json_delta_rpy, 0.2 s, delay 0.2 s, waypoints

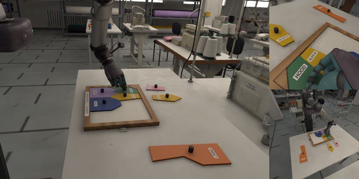R 525 105 32, 38 5 -93, 14 -99 1, 3, tips 16 33 124, 16 58 125, 7 45 62, -10 43 56, -21 40 53. Base. Camera 310 -785 427, 27 87 -40, 96 -27 4

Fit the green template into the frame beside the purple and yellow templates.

{"arm": {"position": {"x": 0.3, "y": 0.2, "z": -1.7}, "grip": 0.07, "thumb": {"thumb_x": 0.2, "thumb_y": -3.2, "thumb_z": 0.2}, "index": {"index_x": -0.3, "index_y": 3.4, "index_z": 0.3}, "ring": {"ring_x": -0.2, "ring_y": 0.3, "ring_z": -0.5}, "little": {"little_x": 0.2, "little_y": 0.6, "little_z": -0.1}}, "base": {"forward": -0.4, "left": 0.3, "turn_left": 0.0}}
